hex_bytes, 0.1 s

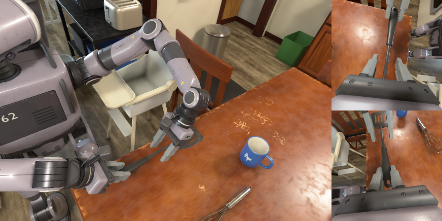R -88 573 288, 59 70 40, 57 -1 -82, 24. L 22 576 364, -44 85 -30, -57 -1 82, 50. Camera 703, 5 73 68, 100 -7 0

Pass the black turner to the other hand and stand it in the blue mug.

800800800800800800FFC7FF8008007F780B7FC781
